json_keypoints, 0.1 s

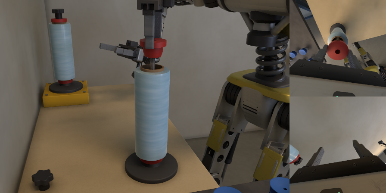R 401 -362 266, 94 16 29, -17 99 0, 93. L 447 19 356, 0 0 -100, -71 -71 0, 62. Base. Camera 787 581 470, -46 -81 -36, -87 49 0
{"right": {"points": [287.8, -381.8, 231.1, 410.6, -418.0, 265.8, 391.3, -306.5, 266.0]}, "left": {"points": [447.0, 19.1, 475.5, 417.9, -10.1, 355.6, 475.9, 48.0, 355.4]}, "base": [0.0, 0.0, 0.000]}

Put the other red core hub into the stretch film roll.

{"left": {"points": [447.0, 19.1, 471.5, 423.0, -5.1, 351.6, 470.9, 43.0, 351.4]}}
